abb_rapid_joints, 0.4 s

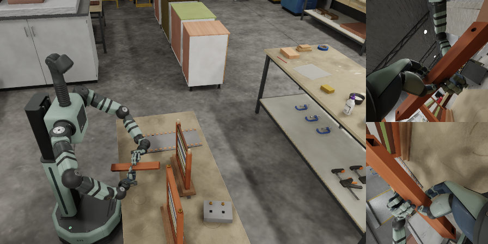R joints 85 68 44 94 -21 -50 52, 435 -210 146, 5 92 39, 24 37 -90, 20, tips 11 24 104, 18 56 105, 4 56 105, -8 37 46. L joints 63 5 72 57 -36 -49 -106, 453 -190 160, -4 -91 -40, 24 38 -89, 20, tips 13 -22 104, 20 -55 106, 5 -55 105, -8 -34 51. Torso joints 709. Base. Camera 682 -1422 1422, 3 79 -61, 100 -3 2
T_ROB_R: MoveAbsJ [85.4,68.3,44.3,94.4,-21.5,-50.3,52.4], vmax, fine, tool0;
T_ROB_R: g_MoveTo 19.7;
T_ROB_R: Set_thumb [11.4,23.8,104.0];
T_ROB_R: Set_index [18.3,56.0,105.2];
T_ROB_R: Set_middle [4.3,56.0,104.9];
T_ROB_R: Set_ring [-8.3,36.5,46.3];
T_ROB_L: MoveAbsJ [63.3,5.4,72.3,57.4,-36.2,-48.6,-106.1], vmax, fine, tool0;
T_ROB_L: g_MoveTo 20.1;
T_ROB_L: Set_thumb [12.9,-22.2,104.4];
T_ROB_L: Set_index [20.4,-54.8,105.7];
T_ROB_L: Set_middle [4.8,-55.0,105.0];
T_ROB_L: Set_ring [-8.2,-33.7,51.3];
Set_torso [709.4];
Set_base [0.0,0.0,0.0];

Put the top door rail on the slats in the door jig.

T_ROB_R: MoveAbsJ [85.4,68.3,44.3,94.5,-21.5,-50.2,52.3], vmax, fine, tool0;
T_ROB_R: g_MoveTo 21.8;
T_ROB_R: Set_thumb [11.4,22.6,104.0];
T_ROB_R: Set_index [18.4,57.0,105.2];
T_ROB_R: Set_middle [4.3,57.1,104.9];
T_ROB_R: Set_ring [-8.2,36.6,46.2];
T_ROB_L: MoveAbsJ [63.3,5.4,72.2,57.5,-36.2,-48.5,-106.1], vmax, fine, tool0;
T_ROB_L: g_MoveTo 5.5;
T_ROB_L: Set_thumb [15.8,-49.8,92.8];
T_ROB_L: Set_index [18.0,-38.9,100.4];
T_ROB_L: Set_middle [4.4,-41.1,99.1];
T_ROB_L: Set_ring [-8.2,-33.7,49.1];
Set_base [0.1,0.0,0.0];
